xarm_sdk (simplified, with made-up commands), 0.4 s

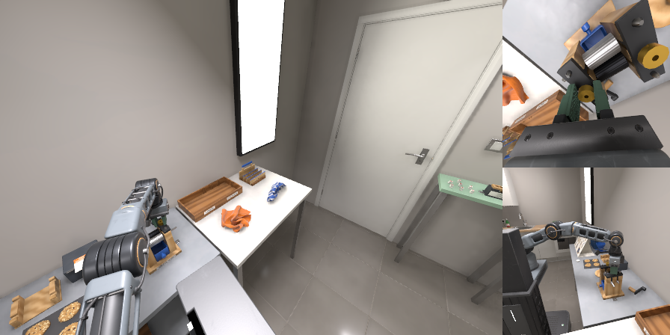R -150 -589 185, 0 0 -100, 95 -32 0, 25. Base. Head -130 29. Camera -118 97 772, -56 -67 -49, -77 64 0
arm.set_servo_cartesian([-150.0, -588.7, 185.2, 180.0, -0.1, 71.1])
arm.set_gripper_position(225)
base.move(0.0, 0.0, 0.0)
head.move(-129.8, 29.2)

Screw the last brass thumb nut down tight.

arm.set_servo_cartesian([-151.2, -589.0, 185.0, 180.0, -0.2, 18.3])
arm.set_gripper_position(168)
